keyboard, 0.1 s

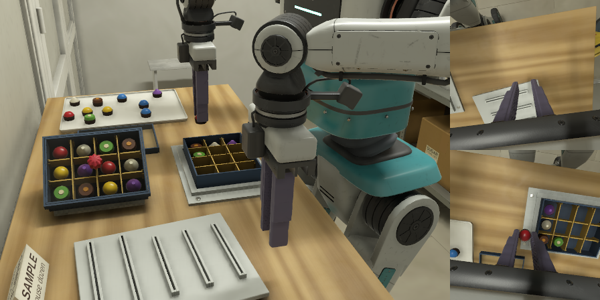R -54 392 973, 0 100 1, 23 1 -97, 26. L 68 388 532, 0 100 0, 22 0 -97, 28. Base. Camera 475, 0 45 90, 100 0 0

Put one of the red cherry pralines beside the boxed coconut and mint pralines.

R> d10 f1 s21 x2
